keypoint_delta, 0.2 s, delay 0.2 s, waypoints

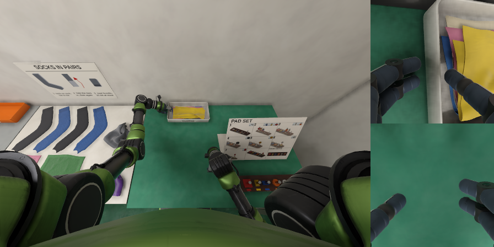R 144 731 189, 0 100 0, -4 0 -100, 60, tips 0 -39 145, 12 38 147, -12 38 147. L -138 775 599, 37 87 32, 93 -35 -13, 26, tips 0 23 145, 12 -21 146, -12 -21 146. Base. Head 0 58. Camera 1610, 0 85 53, 100 0 0

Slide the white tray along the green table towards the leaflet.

R500500500500500505500500496i500500500m500500500 L499500500486506502518494498t500491500i500509500m500509500 B500500500 E502501
